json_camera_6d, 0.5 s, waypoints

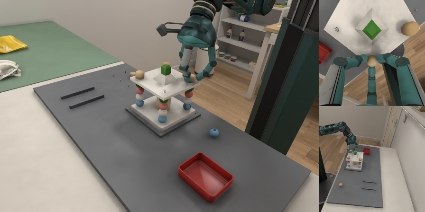R 91 -88 631, -5 83 56, 55 -44 71, 26, tips 0 -21 151, 18 11 151, -18 10 151. Base. Camera 429, 5 -83 -56
{"arm": {"position": [0.091, -0.088, 0.631], "rotation": [-0.832, -0.345, 0.435, 0.553, -0.443, 0.706], "gripper": 0.026, "thumb": [0.000, -0.021, 0.151], "index": [0.018, 0.011, 0.151], "middle": [-0.018, 0.010, 0.151]}, "base": [0.000, 0.000, 0.000]}

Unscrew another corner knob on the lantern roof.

{"arm": {"position": [0.091, -0.087, 0.631], "rotation": [-0.840, -0.338, 0.424, 0.540, -0.447, 0.713], "gripper": 0.006, "thumb": [0.000, -0.007, 0.146], "index": [0.003, 0.001, 0.143], "middle": [-0.002, 0.001, 0.143]}, "base": [0.000, 0.000, 0.001]}
